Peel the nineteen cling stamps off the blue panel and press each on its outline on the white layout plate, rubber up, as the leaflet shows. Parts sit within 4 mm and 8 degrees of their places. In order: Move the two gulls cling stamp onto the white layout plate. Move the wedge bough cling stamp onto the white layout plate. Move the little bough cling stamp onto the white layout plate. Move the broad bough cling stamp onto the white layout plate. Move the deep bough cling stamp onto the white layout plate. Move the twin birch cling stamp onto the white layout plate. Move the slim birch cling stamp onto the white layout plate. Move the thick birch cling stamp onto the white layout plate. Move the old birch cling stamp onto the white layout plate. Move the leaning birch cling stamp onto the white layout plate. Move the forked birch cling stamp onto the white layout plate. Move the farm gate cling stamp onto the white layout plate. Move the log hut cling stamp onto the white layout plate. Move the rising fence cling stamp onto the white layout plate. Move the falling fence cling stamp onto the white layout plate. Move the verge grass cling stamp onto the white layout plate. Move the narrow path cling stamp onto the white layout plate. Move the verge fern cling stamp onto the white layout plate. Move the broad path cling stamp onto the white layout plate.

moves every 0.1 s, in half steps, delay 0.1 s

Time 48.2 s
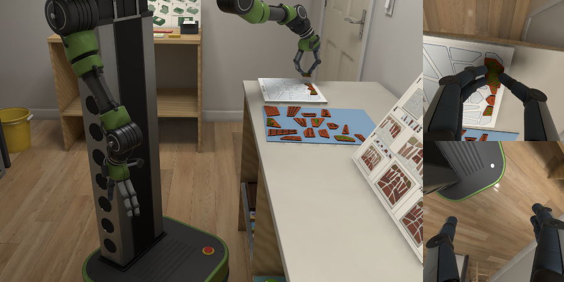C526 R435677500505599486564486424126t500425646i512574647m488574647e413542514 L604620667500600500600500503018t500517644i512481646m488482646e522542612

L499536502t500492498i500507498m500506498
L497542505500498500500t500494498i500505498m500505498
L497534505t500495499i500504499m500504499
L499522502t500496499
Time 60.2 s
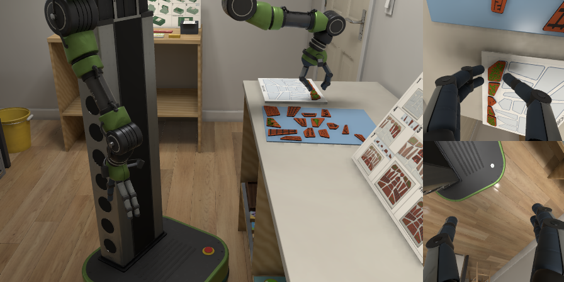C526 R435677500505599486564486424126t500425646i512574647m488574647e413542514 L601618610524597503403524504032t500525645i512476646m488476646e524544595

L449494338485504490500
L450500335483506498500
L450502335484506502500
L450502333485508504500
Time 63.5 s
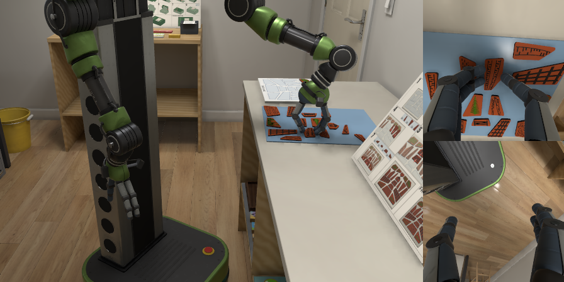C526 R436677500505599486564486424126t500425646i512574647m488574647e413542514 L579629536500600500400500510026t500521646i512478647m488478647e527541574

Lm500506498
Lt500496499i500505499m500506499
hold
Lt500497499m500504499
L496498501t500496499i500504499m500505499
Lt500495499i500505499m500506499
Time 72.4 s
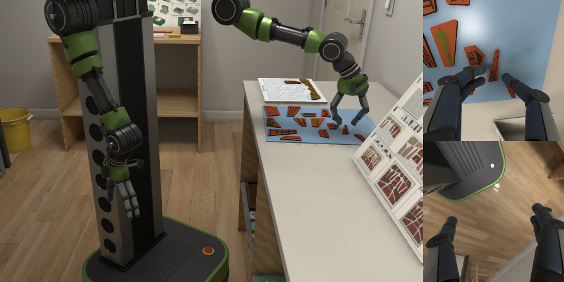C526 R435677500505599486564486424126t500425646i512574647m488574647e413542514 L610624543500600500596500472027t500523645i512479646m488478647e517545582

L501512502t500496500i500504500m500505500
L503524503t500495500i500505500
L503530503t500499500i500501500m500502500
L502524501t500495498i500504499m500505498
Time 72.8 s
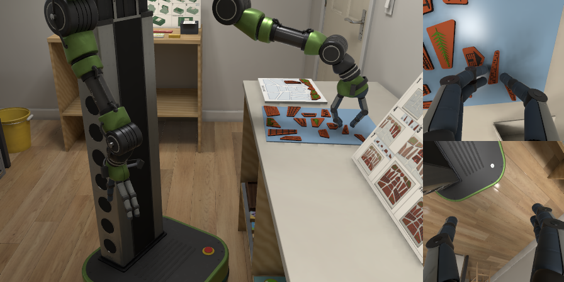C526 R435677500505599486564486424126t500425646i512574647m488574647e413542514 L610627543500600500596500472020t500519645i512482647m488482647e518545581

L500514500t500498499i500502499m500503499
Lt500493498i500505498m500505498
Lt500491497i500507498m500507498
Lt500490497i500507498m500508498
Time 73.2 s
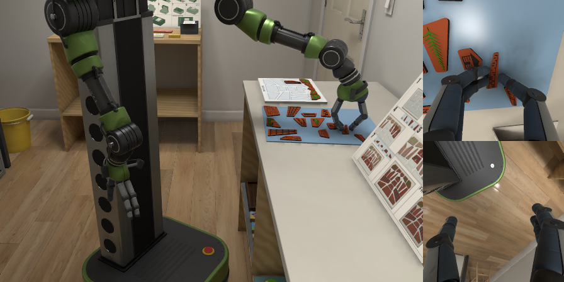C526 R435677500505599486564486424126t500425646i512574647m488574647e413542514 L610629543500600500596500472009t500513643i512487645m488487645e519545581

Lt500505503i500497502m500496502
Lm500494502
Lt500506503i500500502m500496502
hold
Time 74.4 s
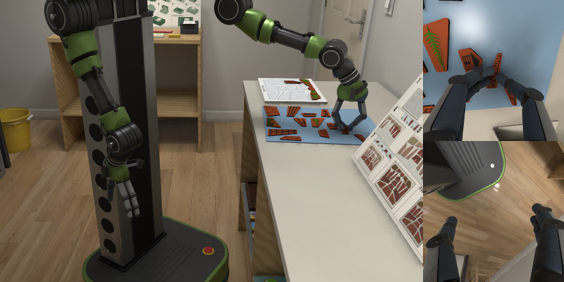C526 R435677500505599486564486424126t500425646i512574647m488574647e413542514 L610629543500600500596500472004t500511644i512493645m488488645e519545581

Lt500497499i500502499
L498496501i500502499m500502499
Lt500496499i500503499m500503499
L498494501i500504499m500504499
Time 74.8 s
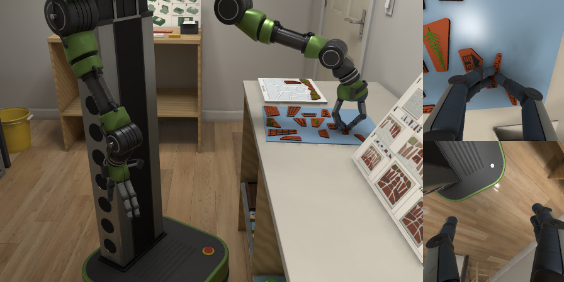C526 R436677500505599486564486424126t500425646i512574647m488574647e413542514 L610629543500600500596500472002t500510643i512494645m488489645e519545581

L499484502499498498500t500495498
L499468502t500494498i500505498m500505499
L497450513499486498500t500493497m500505498
L494438531500464500500t500492497i500506497m500506498
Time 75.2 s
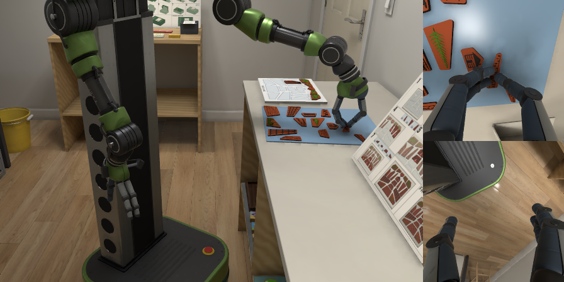C526 R436677500505599486564486424126t500425646i512574647m488574647e413542514 L610626543500600500596500473002t500510644i512494646m488490646e518545581

L488444555501434502500t500492496i500507497m500506497
L484462581501404502500
L482482598500382500500
L482494606500370500500
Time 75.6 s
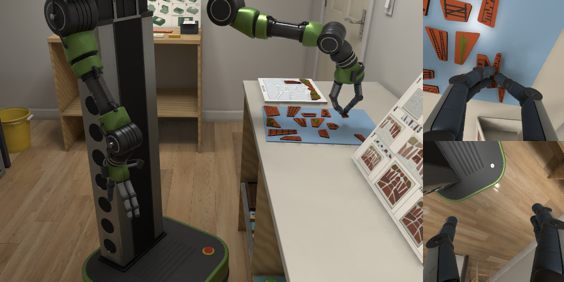C526 R435677500505599486564486424126t500425646i512574647m488574647e413542514 L608618553499600500599501513002t500510643i512494646m488489645e513546584

L483498608502366499500
L481498608502364499500
L481500608502364499500
L481498608502364499500
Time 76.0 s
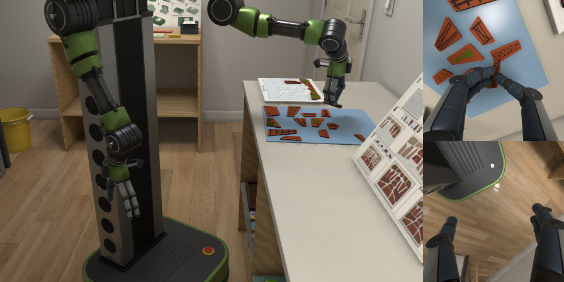C526 R435677500505599486564486424126t500425646i512574647m488574647e413542514 L605617571500600499560501580002t500510643i512494646m488489645e514546585

L481500606502366501500
L479500607500366500500
L478500605498366492500
L478500605495368483500
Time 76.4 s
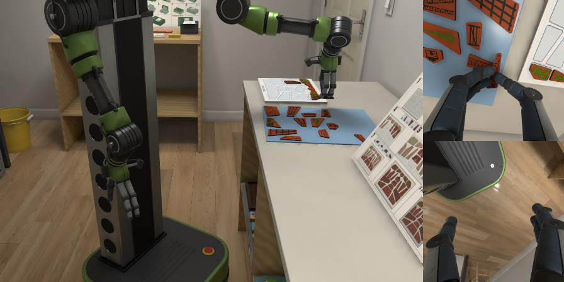C526 R436677500505599486564486424126t500425646i512574647m488574647e413542514 L602617592503600499475502597002t500510643i512494646m488489645e521545587

L477498601493370475500
L477498601492372469500
L477498599490370470500
L477498601487370473500
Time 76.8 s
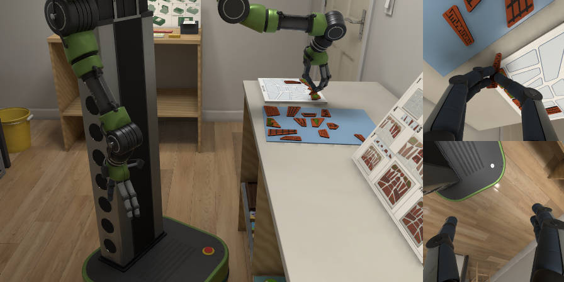C526 R436677500505599486564486424126t500425646i512574647m488574647e413542514 L599617607518598502421513560002t500510643i512494646m488489645e519545591

L478498603482370478500
L480498605479370483500
L480498605476370488500
L480498605475370490500
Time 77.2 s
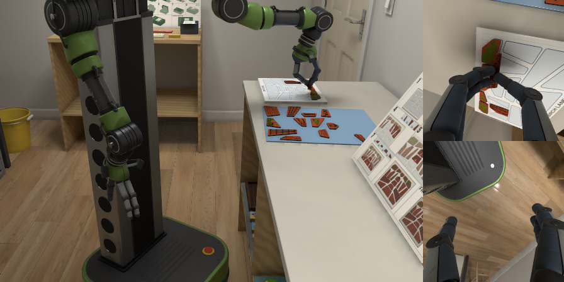C526 R435677500505599486564486424126t500425646i512574647m488574647e413542514 L596617625526596509405527486002t500510643i512494646m488489645e516546596

L480500605472370497500
L481500602470372506500
L484502595469382516500
L487506582470398527500
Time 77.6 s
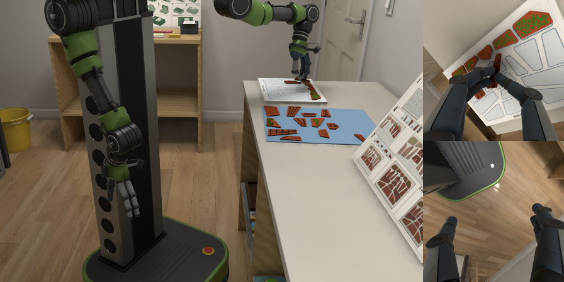C526 R435677500505599486564486424126t500425646i512574647m488574647e413542514 L592618645517598510450517415002t500510643i512494646m488489645e522543607

L490514565474420528500
L493522545481444522500
L495522526489464513500
L495514512
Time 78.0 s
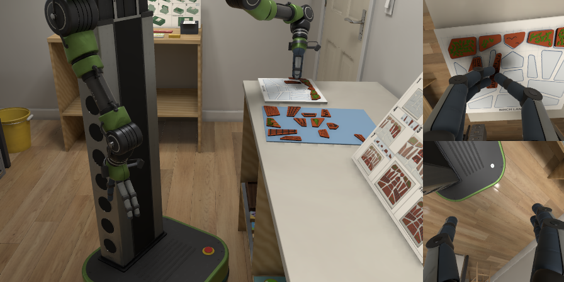C526 R436677500505599486564486424126t500425646i512574647m488574647e413542514 L591621653502600500483501401002t500510643i512494646m488489645e529538617

hold
hold
hold
L504510499502496499500
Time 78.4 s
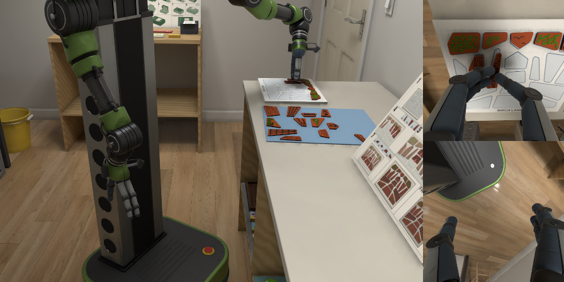C526 R435677500505599486564486424126t500425646i512574647m488574647e413542514 L590622654500600499489499401002t500510643i512494646m488489645e531537619

L506522500502492499500t500495498i500505498m500504498
L506526500502492499500t500496499i500504499m500503499
L502522499500494500500t500497499i500503499
L499516498m500502499
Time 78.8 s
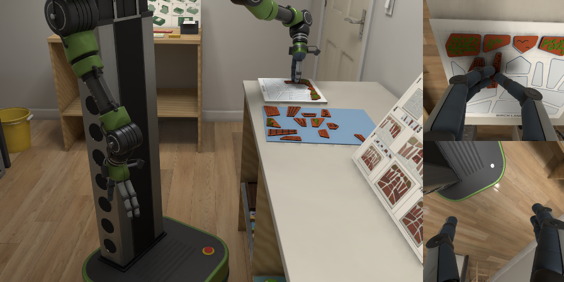C526 R436677500505599486564486424126t500425646i512574647m488574647e413542514 L591626655500600500492500400002t500510644i512494646m488489645e532536620

L498512499t500498499
L498508499i500502499
Lm500501500
hold
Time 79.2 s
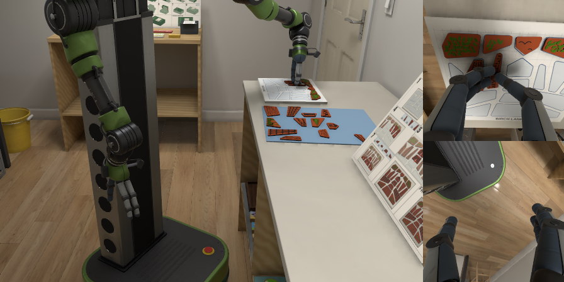C526 R435677500505599486564486424126t500425646i512574647m488574647e413542514 L591627655500600500493500400002t500511644i512494645m488490645e533535621

Lt500498500
Li500501500
hold
Lt500499500i500500499
Lt500501500i500497500m500499500
L500504500t500504501i500494501m500497501
Li500493501
L500502500t500505502i500495501m500496501
L499500498t500506503m500498501
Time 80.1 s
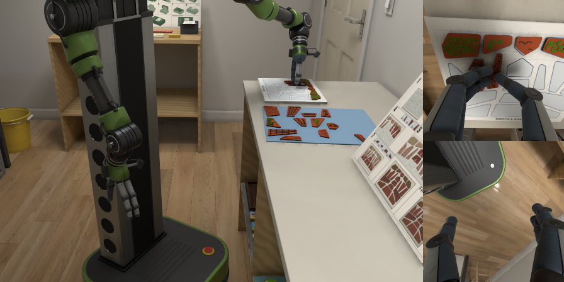C526 R435677500505599486564486424126t500425646i512574647m488574647e413542514 L592627655500600500493500400006t500511644i512489646m488488646e534535622

L499490496
L499478496t500506503
L496460485502498499500
L490444463502496499500t500500499
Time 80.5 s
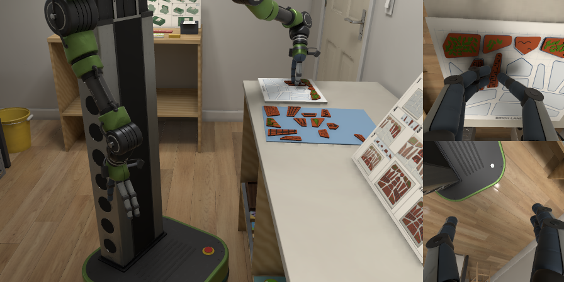C526 R435677500505599486564486424126t500425646i512574647m488574647e413542514 L592626655500600500493500400013t500516646i512487646m488486647e533535621

L481446427500492500500t500498499
L472462387499490498500
L466482356500490500500
L463494338500490500500
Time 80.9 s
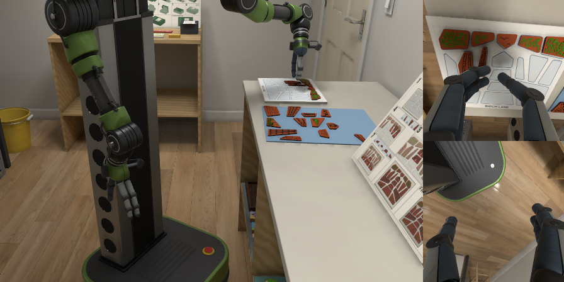C526 R435677500505599486564486424126t500425646i512574647m488574647e413542514 L590618645500600501497501400012t500516646i512487646m488486647e523542611

L462498334
L462500334
L463500336
L463500336498502499500
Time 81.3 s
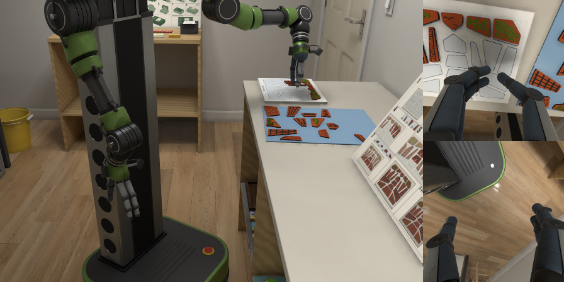C526 R435677500505599486564486424126t500425646i512574647m488574647e413542514 L584617617500600501501501400012t500515646i512487646m488486647e507547596

L461500337498504499500
L461500337498508499500
L463500336498510501500
L463500336498510501500
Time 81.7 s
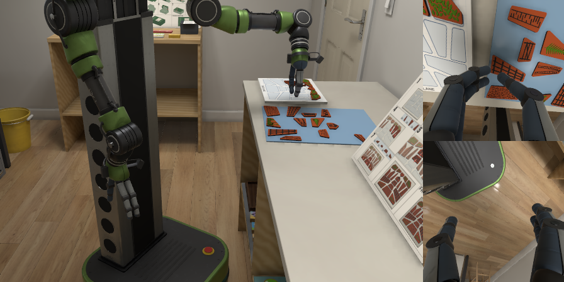C526 R435677500505599486564486424126t500425646i512574647m488574647e413542514 L577617589500600501499501400012t500515646i512487646m488486647e494548590

L465502336498510501500
L465502336498510499500
L465502336498510499500
L463500336
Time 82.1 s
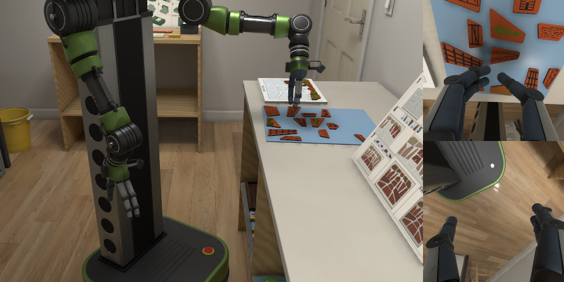C526 R435677500505599486564486424126t500425646i512574647m488574647e413542514 L571617561500600502493502400012t500515646i512487646m488486647e489547592

L466506348
L471518367
L480530402
L489538441
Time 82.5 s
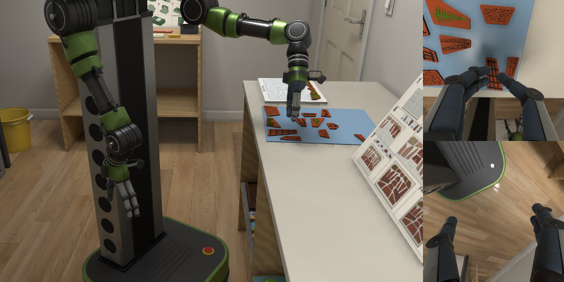C526 R435677500505599486564486424126t500425646i512574647m488574647e413542514 L565618535500600502491502400012t500515646i512487646m488486647e493548593

L497534472
L499522490
hold
hold
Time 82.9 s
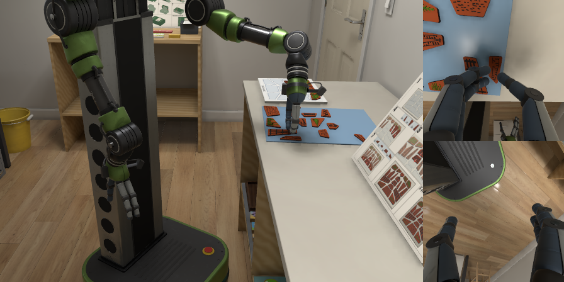C526 R435677500505599486564486424126t500425646i512574647m488574647e413542514 L564624527500600501491501400012t500515646i512487646m488486647e497548591

hold
L500512500498500501500t500504500i500496500m500496500
L500524500t500506500i500493500m500494500
L502528499
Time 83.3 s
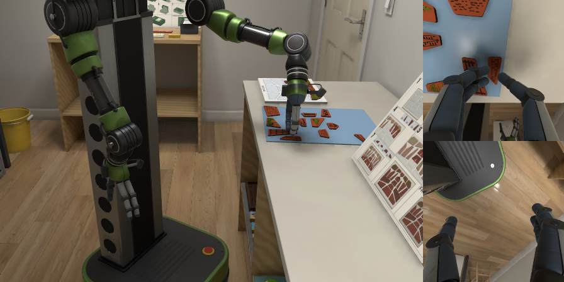C526 R435677500505599486564486424126t500425646i512574647m488574647e413542514 L564625526500600500490500400016t500517646i512485646m488484647e497548591

L502524499
L500514500
hold
hold
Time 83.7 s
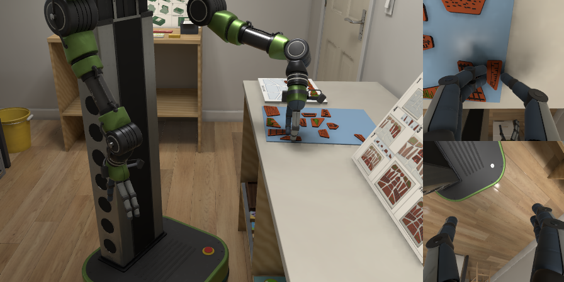C526 R435677500505599486564486424126t500425646i512574647m488574647e413542514 L564629526500600500491500400024t500521646i512480646m488480647e498548590

hold
Lt500494500i500505500m500506500
hold
Lt500494500m500506500
Lt500498499i500501500m500502499
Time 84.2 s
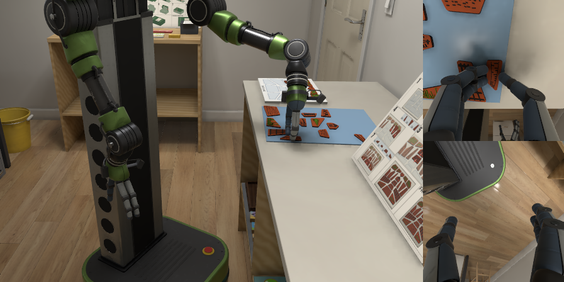C526 R435677500505599486564486424126t500425646i512574647m488574647e413542514 L564629526500600500491500400017t500517646i512483647m488484647e498548590

Lt500494497i500504498m500505497
hold
Lt500495498i500504499m500505499
Lt500496499i500503499
L500500500t500496499i500504499m500504499
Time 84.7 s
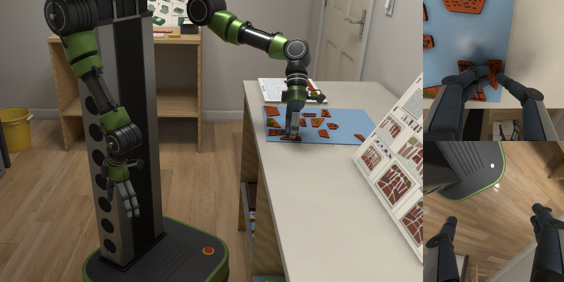C526 R435677500505599486564486424126t500425646i512574647m488574647e413542514 L564629526500600500491500400009t500512644i512485646m488487646e498548590

L500498500t500495499m500505499
Lt500494498i500505499
L500496500m500506498
L498486501t500493497i500506498m500507498
L498470501t500492496m500507497
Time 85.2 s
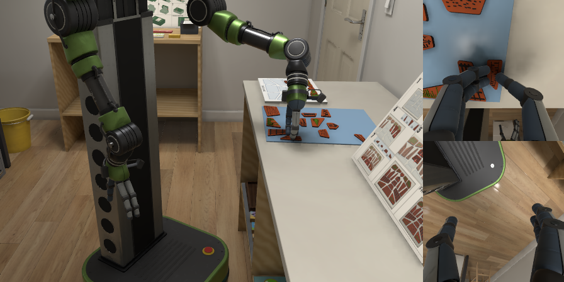C526 R435677500505599486564486424126t500425646i512574647m488574647e413542514 L564629526500600500491500400009t500512644i512486646m488487646e498548590

L500452515500508500500t500491496i500507497m500508497
L506438538500524500500i500508497
L512442577500548500500
L519462617499570498500
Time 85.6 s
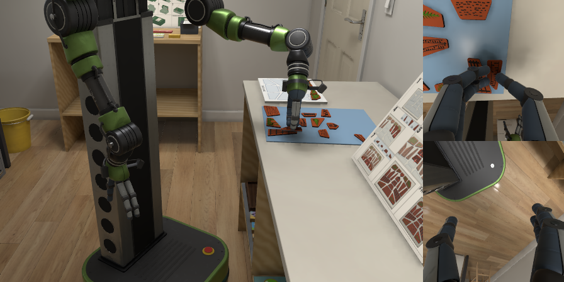C526 R435677500505599486564486424126t500425646i512574647m488574647e413542514 L565621530500600500483500402009t500512644i512486646m488487646e496548591

L522484647500586492500
L524496661497592482500
L523500666501592471500
L519500667506590459500
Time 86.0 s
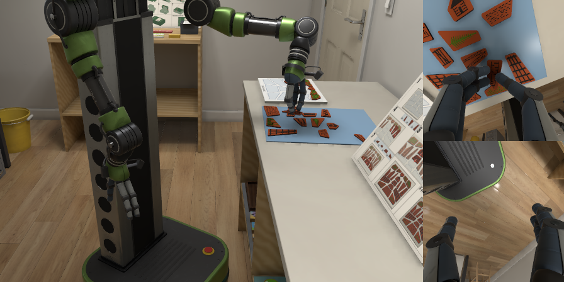C526 R435677500505599486564486424126t500425646i512574647m488574647e413542514 L569617554507600497439502421009t500512644i512486646m488487646e494548592

L519500665515588457500
L519498665528586464500
L521496664538584478500
L525496665545582490500
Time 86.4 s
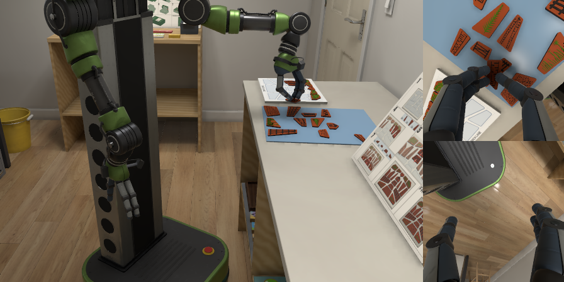C526 R435677500506599486564486424126t500425646i512574647m488574647e413542514 L573617582528596496411525462009t500512644i512486646m488487646e488547591

L527500665546584500500
L527502665544586511500
L529504666537592523500
L530502668528596536500
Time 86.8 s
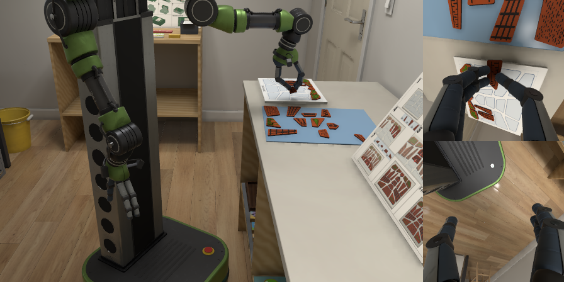C526 R435677500505599486564486424126t500425646i512574647m488574647e413542514 L578617610529596504405528516009t500512644i512486646m488487646e493548590

L530500670518602543500
L530500670507606544500
L528500668501610537500
L526498669502614524500
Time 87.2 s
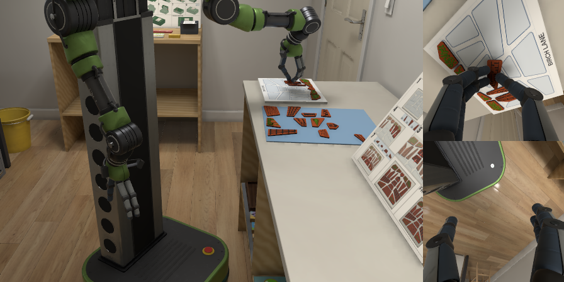C526 R435677500505599486564486424126t500425646i512574647m488574647e413542514 L583618639508600501428505569009t500512644i512486646m488487646e509547595

L523500657503610512500
L518506640505600503500
L514514608504580499500
L511522574504556499500
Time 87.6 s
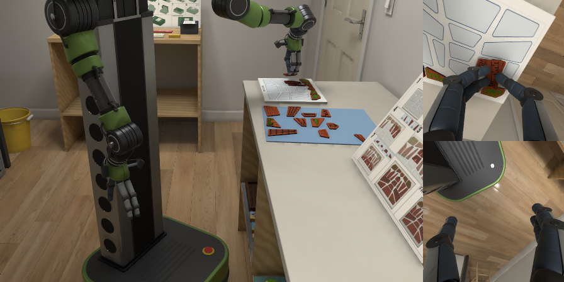C526 R436677500505599486564486424126t500425646i512574647m488574647e413542514 L586619664500600498482502598009t500512644i512486646m488487646e518545603

L507524542504532499500
hold
L502506506501506498500
L500500500
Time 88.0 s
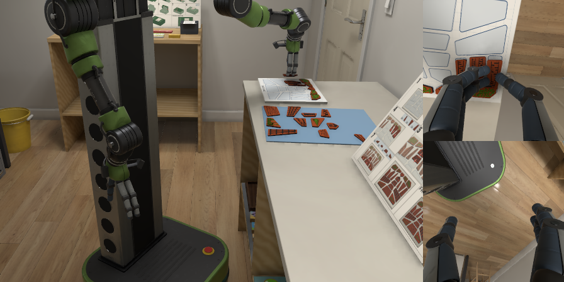C526 R435677500505599486564486424126t500425646i512574647m488574647e413542514 L588622672499600500501500600009t500512644i512486646m488487646e520544606

hold
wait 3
L499498498
L499498496
hold
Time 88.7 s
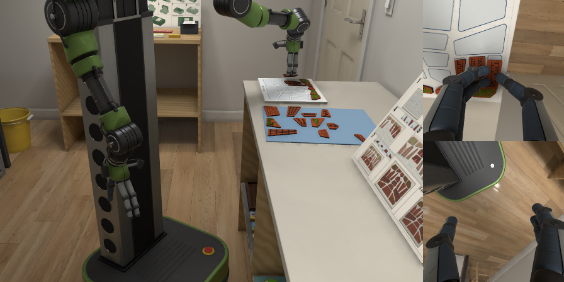C526 R435677500505599486564486424126t500425646i512574647m488574647e413542514 L588622672500600500502500600009t500512644i512486646m488487646e519544606

hold
hold
L496510499
L494520500t500493497i500506498m500506497
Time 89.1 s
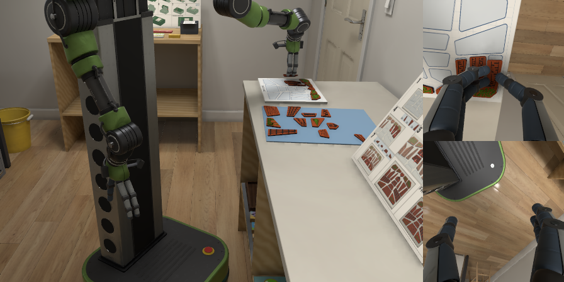C526 R435677500505599486564486424126t500425646i512574647m488574647e413542514 L588622672500600500502500600009t500512644i512486646m488487646e519544606

L494526502t500495498i500505498m500505498
L496522501i500504498
L498518501t500496499i500503499m500504499
L498512499t500497499
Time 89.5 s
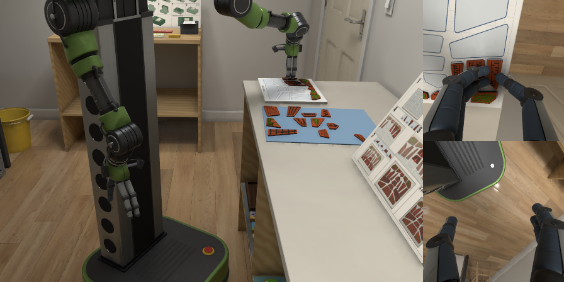C526 R435677500505599486564486424126t500425646i512574647m488574647e413542514 L587626672500600499502501600009t500512644i512486646m488487646e520543607

L499508498m500503499
hold
L499506498501498502500i500502499
Lt500497499
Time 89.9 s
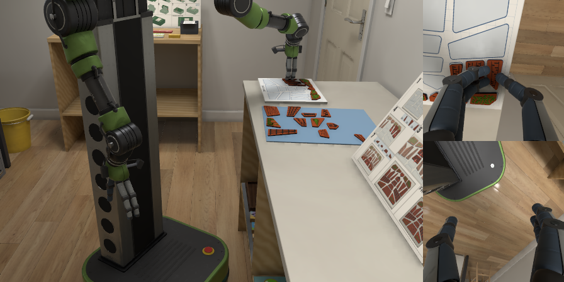C526 R435677500506599486564486424126t500425646i512574647m488574647e413542514 L587627672501600500501500600009t500512644i512486646m488487646e520543607

hold
L498506499500500500500
L498504499t500498500m500502500
Lt500501500i500499500m500499500
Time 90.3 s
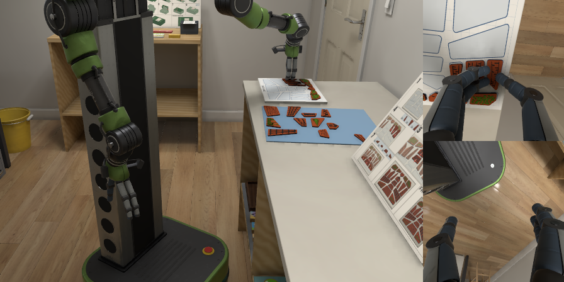C526 R435677500506599486564486424126t500425646i512574647m488574647e413542514 L587627672500600500501500600009t500512644i512486646m488487646e521543607

L499502498t500505501i500498501m500497501
L499500498t500506501i500497501m500496501
L499492498t500507501i500496501m500495501
L498482499t500506501m500495501
L499464490500496500500t500502501i500497501
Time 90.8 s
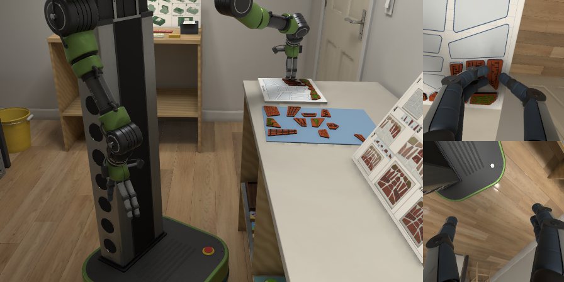C526 R435677500505599486564486424126t500425646i512574647m488574647e413542514 L587627672500600500501500600018t500518645i512483646m488484646e520543607

L502446475499488498500i500499500m500499500
L507444442499474498500t500499500
L514460403499454496500i500501500m500501500
L521480368498440494500
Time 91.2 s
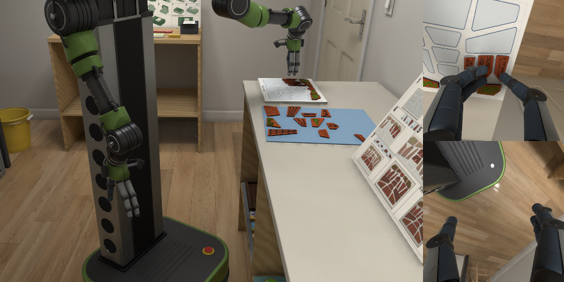C526 R435677500505599486564486424126t500425646i512574647m488574647e413542514 L588619666501600500492500600020t500519646i512482646m488482647e518544604

L524492349498432494500
L525496342497430495500
L526498338495428495500
L524500339494430493500
